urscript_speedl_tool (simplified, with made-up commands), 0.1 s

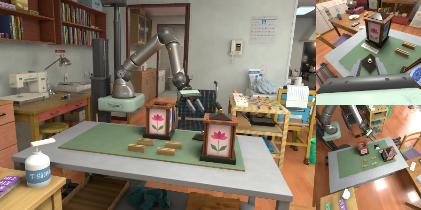R 200 259 1156, 36 55 -75, -90 -1 -43, 41. Base. Camera 395, 0 20 98, 100 -2 0

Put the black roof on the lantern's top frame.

speedl(in_tool([-0.063, 0.000, 0.096, -0.15, 0.00, 0.10]), a=5)
rq_move(161)
set_base([0.000, 0.000, 0.00])
